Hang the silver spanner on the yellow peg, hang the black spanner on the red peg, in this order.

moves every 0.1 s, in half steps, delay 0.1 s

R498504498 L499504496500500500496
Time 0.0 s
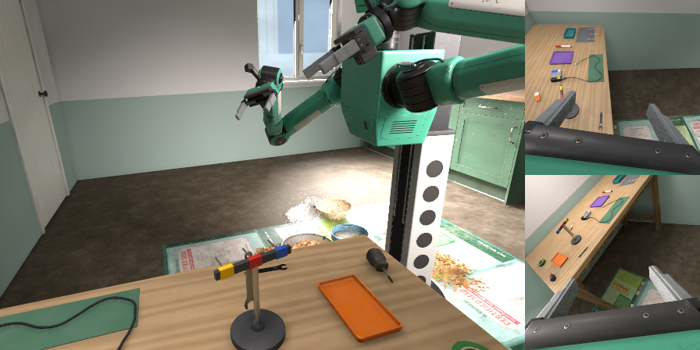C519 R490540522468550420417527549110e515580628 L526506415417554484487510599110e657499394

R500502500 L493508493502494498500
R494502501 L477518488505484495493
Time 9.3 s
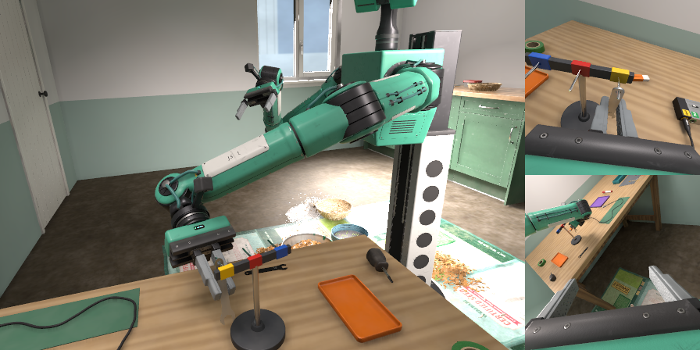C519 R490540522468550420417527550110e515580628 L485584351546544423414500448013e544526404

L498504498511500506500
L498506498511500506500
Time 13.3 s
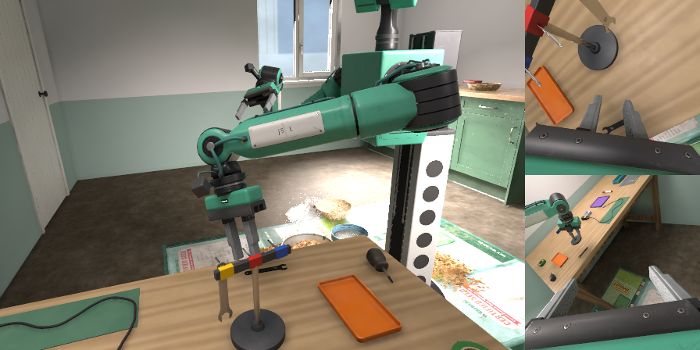C519 R490540522468550420417527550110e515580628 L493589383520594472424533556033e572519387

L510512522520532500500
L510512522520532500500
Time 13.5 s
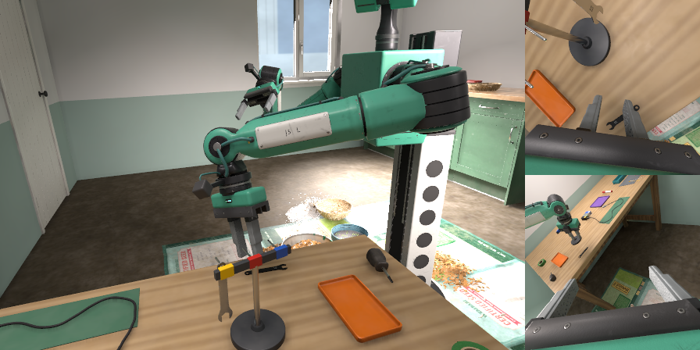C519 R490540522468550420417527550110e515580628 L494590386518596477431528567033e574519386

L512510522521532502500
L510510522519532503500e525492493
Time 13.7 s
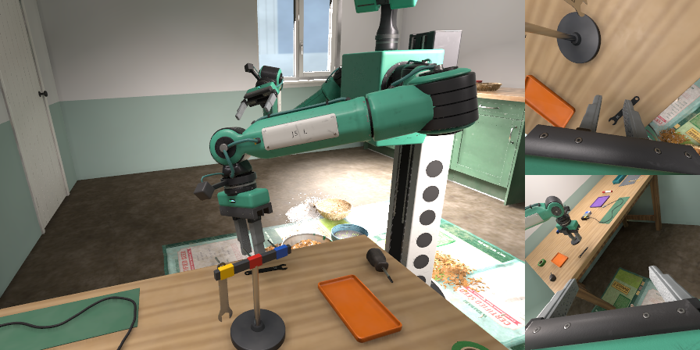C519 R490540522468550420417527550110e515580628 L496591389515597482439523576033e577520385

L510512522519532503500
L508510523519534505500
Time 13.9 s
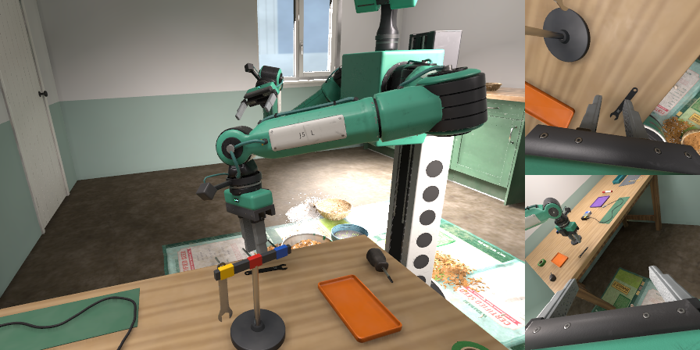C519 R490540522468550420417527550110e515581628 L497592391512599487449517584033e580519384

L510512522517534505500
L512518522517532505500
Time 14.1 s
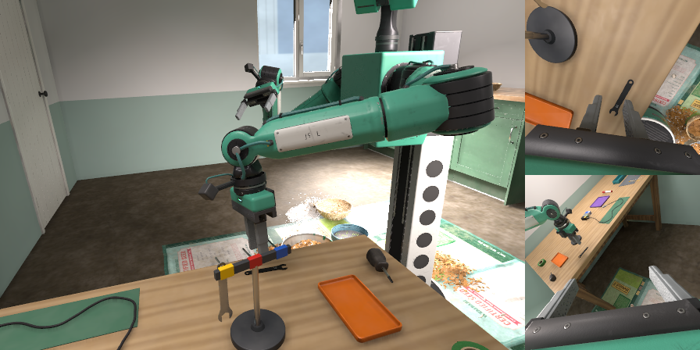C519 R490540522468550420417527550110e515581628 L498592394509599493460510591033e583520383

L510528519515528505500
L508540511511518504500
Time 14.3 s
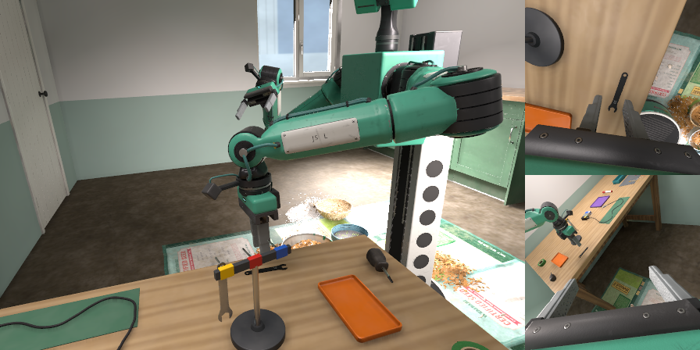C519 R490540522468550420417527550110e515581628 L499594397507600498470504595033e585521382

L503544506504508501500
L500532500502502500500
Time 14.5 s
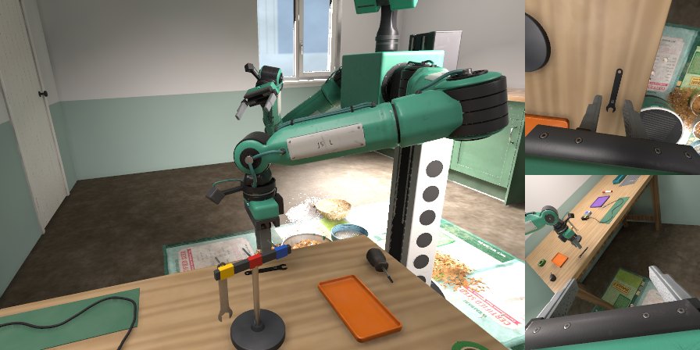C519 R490540522468550420417527550110e515581628 L500598398505600501476500597033e585522382

hold
hold
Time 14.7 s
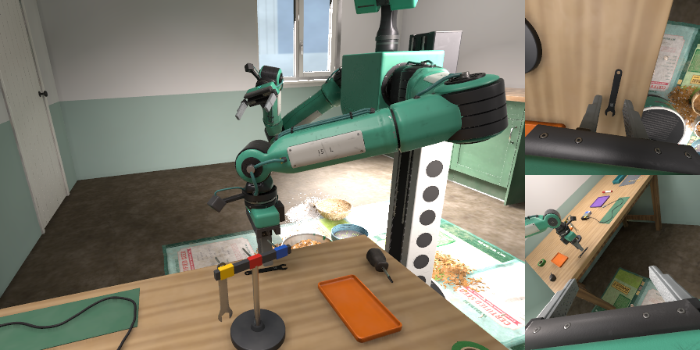C519 R490540522468550420417527550110e515581628 L500601398505600501476500597033e585523382

hold
L500520500500500500494
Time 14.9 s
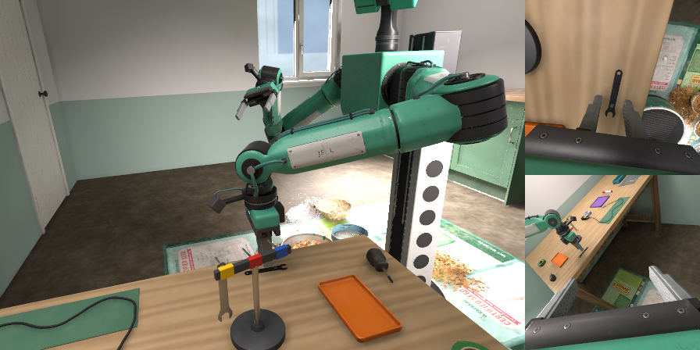C519 R490540522468550420417527550110e515581628 L500601398505600501476500597033e585522382

L500534502500500500491
L500536502
